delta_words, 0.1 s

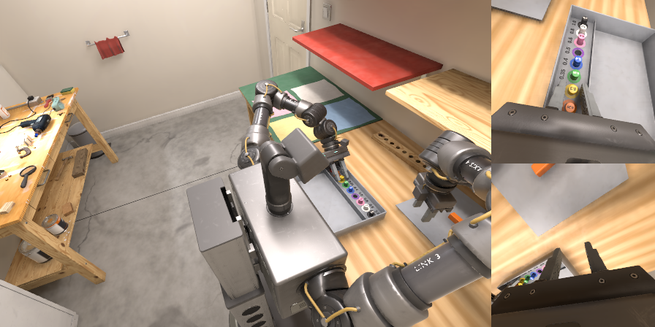R 434 713 433, 0 100 0, -1 0 -100, 44. L 277 816 692, 22 70 -68, -95 0 -31, 27. Base. Camera 860, -11 70 71, 99 16 0

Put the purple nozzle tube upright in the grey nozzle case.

R right 0 L right 5 up 24 away 7 ccw 1 B500500500
